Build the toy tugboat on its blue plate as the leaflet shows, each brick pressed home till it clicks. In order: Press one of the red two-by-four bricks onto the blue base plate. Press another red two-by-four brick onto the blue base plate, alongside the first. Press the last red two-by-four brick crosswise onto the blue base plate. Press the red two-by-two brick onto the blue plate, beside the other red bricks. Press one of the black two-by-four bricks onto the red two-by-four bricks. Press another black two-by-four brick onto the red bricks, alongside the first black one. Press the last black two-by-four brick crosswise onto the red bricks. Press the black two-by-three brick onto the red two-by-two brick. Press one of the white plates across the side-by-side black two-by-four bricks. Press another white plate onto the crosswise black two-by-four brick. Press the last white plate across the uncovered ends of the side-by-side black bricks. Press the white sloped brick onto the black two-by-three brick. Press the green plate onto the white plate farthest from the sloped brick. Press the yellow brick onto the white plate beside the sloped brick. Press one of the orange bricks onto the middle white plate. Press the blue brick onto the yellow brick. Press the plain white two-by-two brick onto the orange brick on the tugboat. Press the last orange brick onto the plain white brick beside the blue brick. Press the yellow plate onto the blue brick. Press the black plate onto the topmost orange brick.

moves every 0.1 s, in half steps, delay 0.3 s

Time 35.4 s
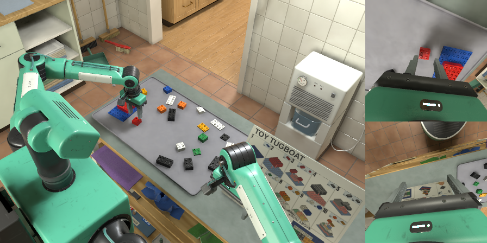C547 R537730381500600500430500572110e566698296 L449779522500600501417500556043e358708515

hold
L501506498500498500500
L501514496
L501528496
L501534496
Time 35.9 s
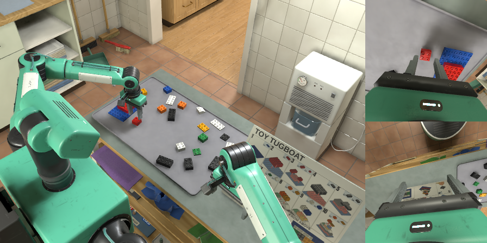C547 R537730381500600500430500572110e566698296 L449779522501600500417500556043e358708515

L501530498
L501520498
L499510498
hold
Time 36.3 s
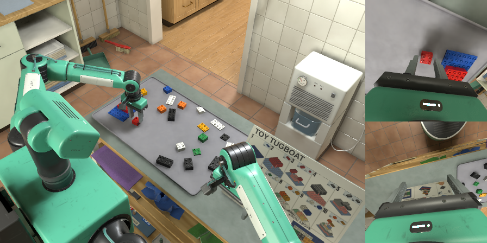C547 R537730381500600500430500572110e566698296 L450785521500600500416500555043e359710515

hold
L498498499500500500476
hold
hold
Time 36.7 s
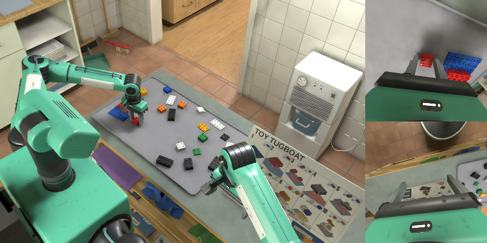C547 R537730381500600500430500572110e566698296 L450788521500600500417500555043e360711515

hold
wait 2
L496488499
L491476504
L475460514e481484495
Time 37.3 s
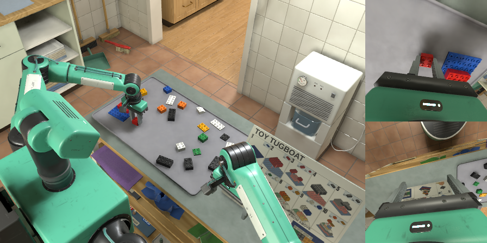C547 R537730381500600500430500572110e566698296 L450788521500600500417500555031e360711515

L457452527500502500500e463480490
L435458540500504500500e445484482
L422474548e438492478
L429492544500502500500
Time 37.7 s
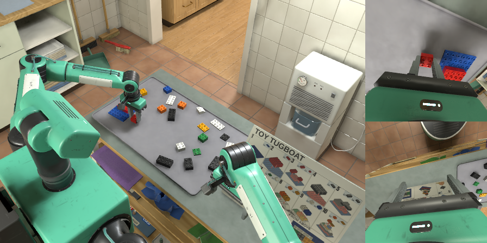C547 R537730381500600500430500572110e566697296 L447783523500600500417500555031e357709514

L445508534
L467522520502502501500
L485528510
L493524502
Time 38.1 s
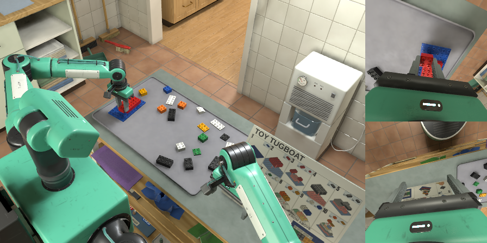C547 R536730381500600500430500572110e566697296 L433778532501600500418501557031e344707510

L496516499
L499508498
L501500498500500500500
hold
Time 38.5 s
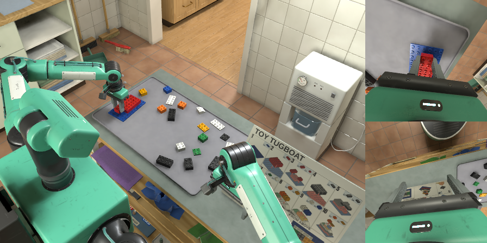C547 R537730381500600500430500572110e566697296 L428783535500600500418500558031e341708508

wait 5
L501500498
L502500499
L502502499
L502502501
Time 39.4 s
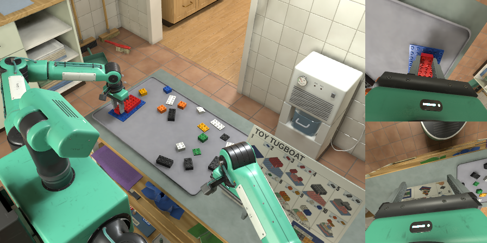C547 R537730381500600500430500572110e566697296 L428784535500600500418500558031e341709508

L500502500
L501502498
L499502498
L499502498
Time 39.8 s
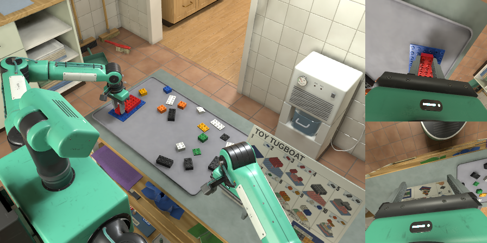C547 R537730381500600500430500572110e566697296 L429785535500600500418500558031e342709509

L499508498
L499514498
L499518498
L499518498
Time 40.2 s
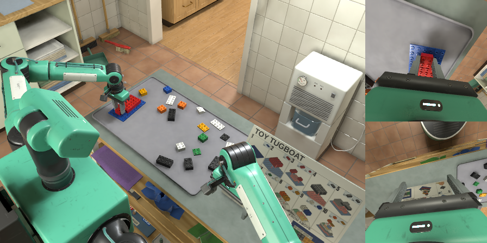C547 R537730381500600500430500572110e566697296 L429785535500600500418500558031e342709509

L499518498
hold
hold
L499510498
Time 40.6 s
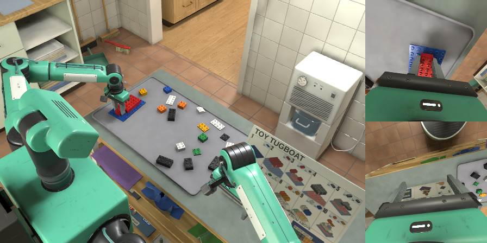C547 R537730380500600500430500572110e566697296 L429786535500600501418500558031e343709509

L499504498
L499500498
L499498498500500500510
L499496498
hold
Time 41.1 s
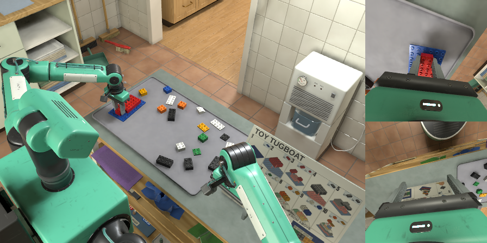C547 R537730381500600500430500572110e566698296 L429786535500600500418500558031e343710509

hold
hold
hold
L498490499
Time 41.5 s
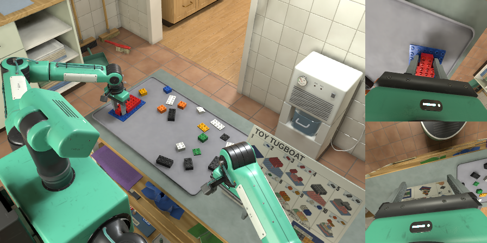C547 R537730381500600500430500572110e566697296 L429786535500600500418500558041e343709509

L501480498
L505470491
L512466480500498500535
L525476463
L540488447500496500500e529492515
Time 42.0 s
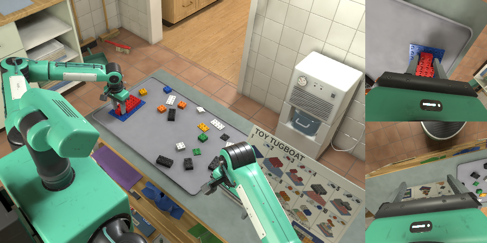C547 R537730381500600500430500572110e566697296 L429784535500600500418500558041e342709509

L553496432500494500500
L560496419500494500500
L562498414500494500500
L564498414500494500500
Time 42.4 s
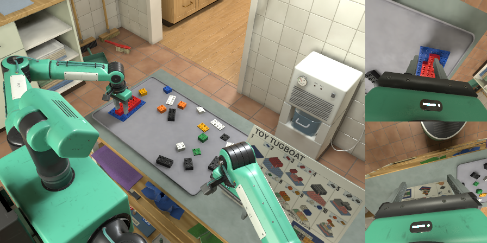C547 R536730381500600500430500572110e566697296 L434780528500600500417500556041e345708510

L564498414498494499500e573500521
L564500412498494499500e580500519
L564498414500494500500e585504516
L562498414500494500500e588506512
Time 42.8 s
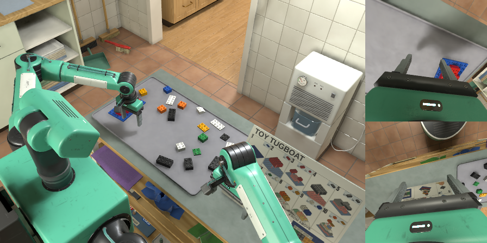C547 R537730381500600500430500572110e566697296 L448779511500600501415500552076e357708514

L562498414500494500500e595502508
L564500414500494500500e601502504
L566498415499494498500
L561498416499494498500
